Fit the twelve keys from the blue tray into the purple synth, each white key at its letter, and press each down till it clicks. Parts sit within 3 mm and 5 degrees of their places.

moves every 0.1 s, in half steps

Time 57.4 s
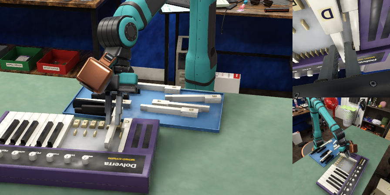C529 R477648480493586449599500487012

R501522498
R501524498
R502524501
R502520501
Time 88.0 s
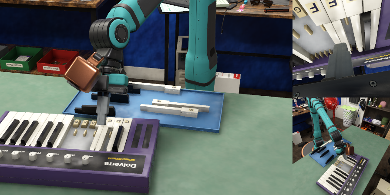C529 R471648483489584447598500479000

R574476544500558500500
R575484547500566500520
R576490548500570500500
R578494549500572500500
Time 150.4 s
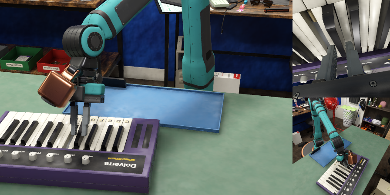C529 R456652476493589454599501487016

R502496501
R502496501
hold
R503496500508500499500
R502496497522500496500
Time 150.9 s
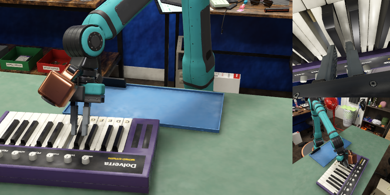C529 R456652476493588454599501487016

R501496496529500496500
R500496497
hold
hold
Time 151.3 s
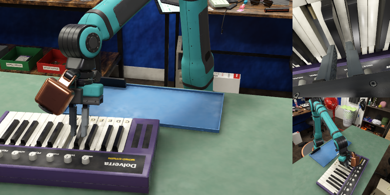C529 R456652475495594466599501487016

hold
hold
R500498500500500500484
hold
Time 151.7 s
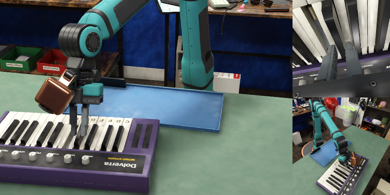C529 R456652475495594466599501487011

R502498501
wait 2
R502496501497500500500
R503496500492500501500
R502496501484500501500
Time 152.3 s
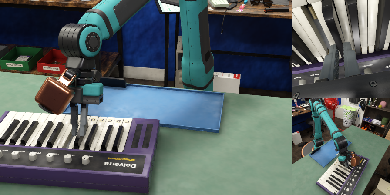C529 R456652475495594466599500487010

R502496501479500502500
R502498504476500503500
R502502504481500503500
R502506504483500503500
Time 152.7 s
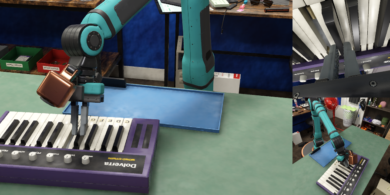C529 R456651475494588454599500487010

R502514504
R502522504
R502524504
R502528504
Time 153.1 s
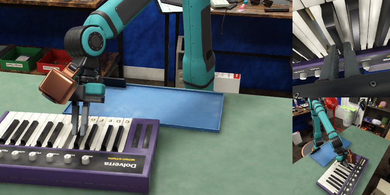C529 R456652475493586449599501487010

R502530504
hold
R502522501
R502512501507500497500
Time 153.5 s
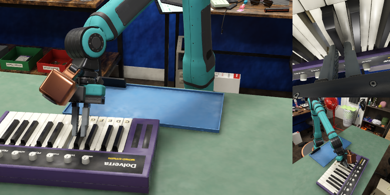C529 R456653475492586449599501487012

R502504501
R502502501506500499500
hold
hold
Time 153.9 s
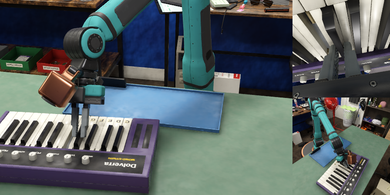C529 R456653475493587451599500487011

hold
R502496501496500499500
R502492501491500499500
R502486501486500500500
R500482503484502501500
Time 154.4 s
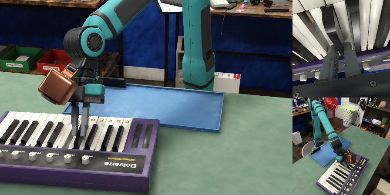C529 R456652475494585448599499487011

R500476503484500501500
R502468504486500502500
R503464502
R503464502494500501500
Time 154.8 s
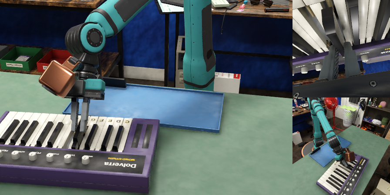C529 R456649476493581442599499487011

R503472502
hold
hold
hold
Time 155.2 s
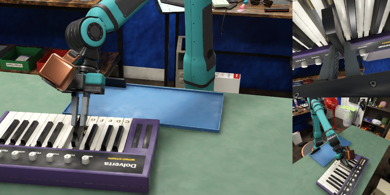C529 R456645476493580441599499487011

hold
R504480505
R505464513
R513460541
R520470573497500500500
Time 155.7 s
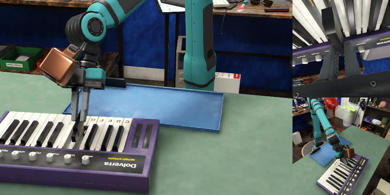C529 R456642477493580441599499487011

R528488603
R532502625494500501500
R536516634494500501500
R538524638493500500500
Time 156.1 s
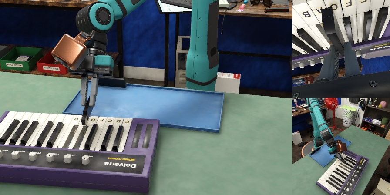C529 R461641495492578438599499487011

R539530637493500500500
R537536636
R536540627494500501500
R533542618
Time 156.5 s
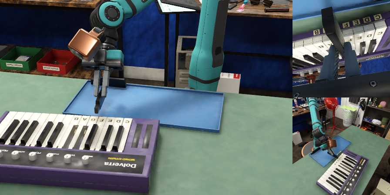C529 R467647517492576435599498487011

R529542598497500500500
R523542579498500499500
R516540557
R510536538
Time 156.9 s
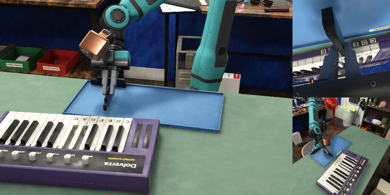C529 R470654531493574434599498487011

R507528522
R502520511
R501514506
R500508503
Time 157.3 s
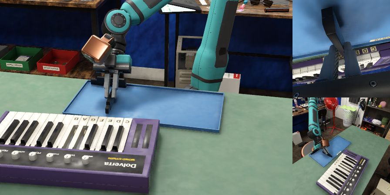C529 R471658534493575434599498487011

hold
hold
hold
R502498501499500502510
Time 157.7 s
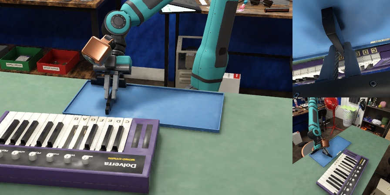C529 R471659534493575434599498487011

R502498501499500502509
hold
hold
R500496503
R502490511501500498500
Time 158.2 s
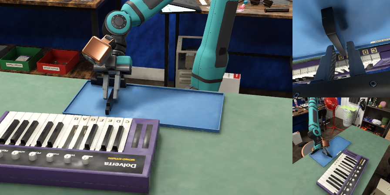C529 R471659534492574434599498487020

R504482522504500501500
R504478529512500501500
R505478531519500501500
R505482528523500499500
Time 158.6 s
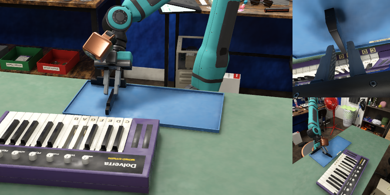C529 R472656538492578437599499487020

R505486528523500499500
R505484528517500500500
R505482528
R505484521
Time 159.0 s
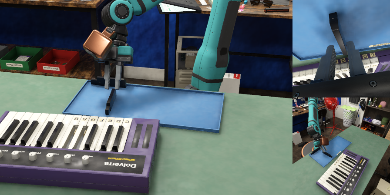C529 R472654541493583445599500487020

hold
hold
hold
R498502486500498500500
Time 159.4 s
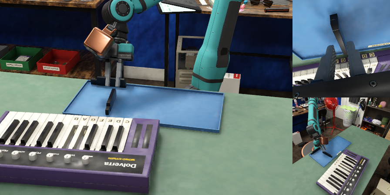C529 R473653543492584446599500487020

R493506471501498498500
R492514455
R491518450
R497518459
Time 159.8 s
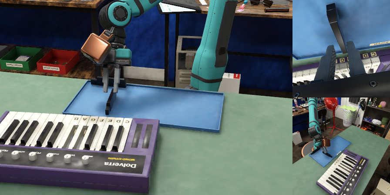C529 R471655537493584447599500487020

R498518472
R500514486
R500512493
R501508496
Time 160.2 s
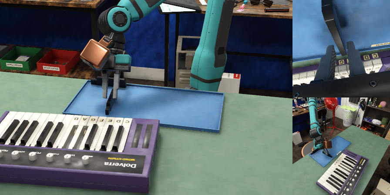C529 R471658533494584447599500487020

hold
hold
hold
R502498501498500499480
hold
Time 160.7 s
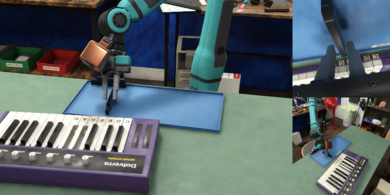C529 R471658533494584447599500487011

hold
hold
R502492501
R500478503
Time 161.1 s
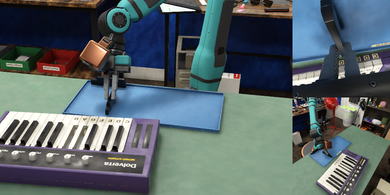C529 R471658533494584446599499487010

R500462497
R496446488
R492442465
R483444437
